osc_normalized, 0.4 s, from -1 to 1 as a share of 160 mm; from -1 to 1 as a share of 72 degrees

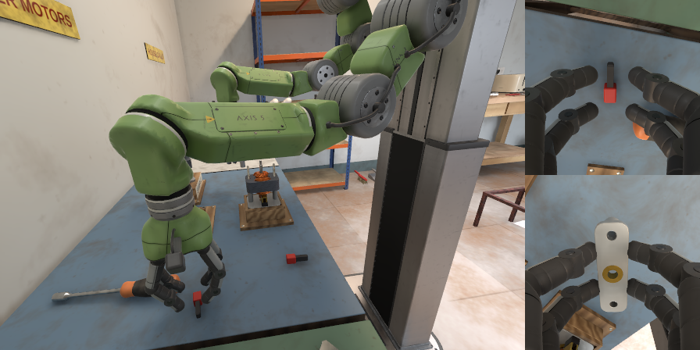R 449 -153 934, 0 -1 -100, -72 -69 0, 20, tips 18 -18 146, 18 18 146, -18 18 145, -18 -18 145. L 530 333 868, 0 -1 -100, 99 16 0, 24, tips 18 20 147, 18 -20 146, -18 -20 147, -18 20 146. Base. Camera 433 631 1174, -9 -92 -37, -99 12 -6

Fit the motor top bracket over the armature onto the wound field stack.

[-0.211, 0.471, 0.221, 0.004, -0.004, 0.264, 0.91, 0.000, 0.000, 0.000, 0.000, 0.000, 0.000, 0.000, 0.000, 0.000, 0.000, 0.000, 0.000, 0.000, 0.000, 0.000, 0.000, 0.000, 0.000, 0.61, 0.000, 0.000, 0.000, 0.000, 0.000, 0.000, 0.000, 0.000, 0.000, 0.000, 0.000, 0.000, 0.000, 0.000, 0.000]
